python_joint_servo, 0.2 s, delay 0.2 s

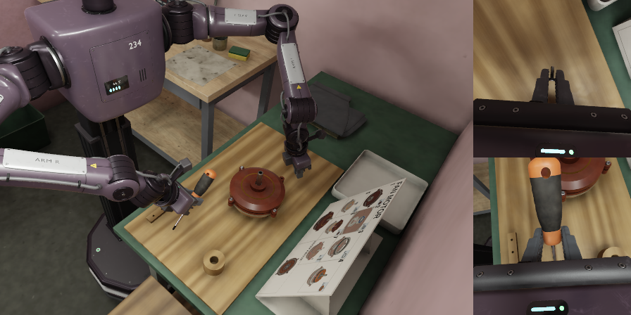R joints 103 45 -124 116 -25 13 72, 419 -8 159, -1 67 -74, 100 0 -1, 26. L joints 96 52 -120 91 -66 -12 11, 517 365 70, 13 23 -96, 88 -47 1, 9. Torso joints 810. Base. Camera 865 -371 924, -45 53 -72, 70 71 8
right.servo_j([1.793, 0.782, -2.157, 2.030, -0.431, 0.221, 1.258])
right.gripper.move(0.026)
left.servo_j([1.674, 0.914, -2.102, 1.592, -1.154, -0.213, 0.190])
left.gripper.move(0.009)
torso.move(0.810)
base.move(0.000, 0.000, 0.000)

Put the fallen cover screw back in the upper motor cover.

right.gripper.move(0.000)
left.servo_j([1.655, 0.968, -2.003, 1.430, -1.186, 0.211, 0.048])
left.gripper.move(0.000)
